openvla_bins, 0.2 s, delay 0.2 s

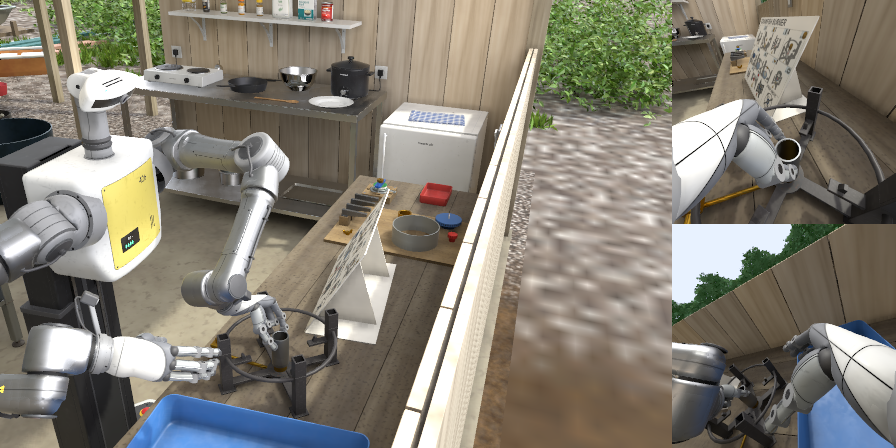R -278 231 1043, 37 10 92, 90 22 -39, 104, tips 9 -10 133, 25 112 135, 7 113 135, -11 113 131. L -133 267 1302, 45 87 21, -37 39 -84, 21, tips 14 -25 134, 17 -75 135, 7 -48 68, -12 -47 60. Base. Camera 933, 3 -89 -45

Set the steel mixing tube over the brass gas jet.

128 128 128 128 128 128 255 128 128 128 128 128 128 128 128 128 128 128 128 128 130 129 128 128 128 15 128 128 128 128 128 128 128 128 128 128 128 128 128 128 128
